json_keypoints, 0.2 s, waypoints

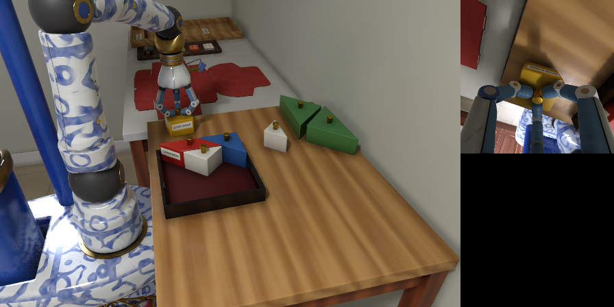R 261 261 913, 0 0 -100, -9 -100 0, 17, tips 0 -17 133, 14 8 133, -15 8 133. Base. Camera 208 -649 1384, 18 81 -56, 97 -23 -2
{"arm": {"points": [260.4, 260.8, 1033.0, 262.2, 279.8, 913.1, 258.9, 242.5, 913.0], "thumb": [0.0, -16.7, 133.0], "index": [14.4, 8.2, 132.9], "middle": [-14.6, 8.5, 133.1]}, "base": [0.0, 0.0, 0.000]}

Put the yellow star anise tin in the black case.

{"arm": {"points": [260.2, 260.4, 1030.1, 261.6, 275.2, 910.2, 259.0, 246.7, 910.0], "thumb": [0.0, -12.8, 133.0], "index": [9.4, 5.7, 132.9], "middle": [-9.6, 5.5, 133.1]}, "base": [0.7, 0.0, 0.000]}
